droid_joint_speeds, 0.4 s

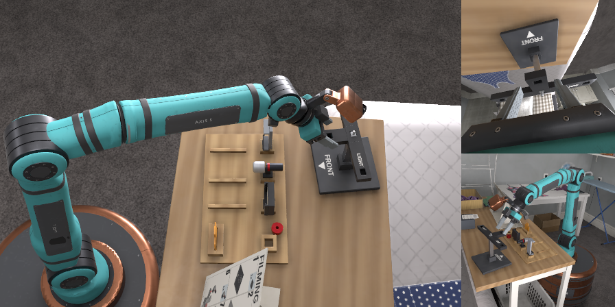R joints -12 3 98 -11 41 18, 815 130 192, 63 0 -78, 0 100 0, 64. Camera 502 -669 1482, 4 51 -86, 99 -11 -2

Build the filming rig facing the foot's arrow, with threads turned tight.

[0.07, -0.15, 0.05, -0.04, 0.28, 0.38, 0.42]
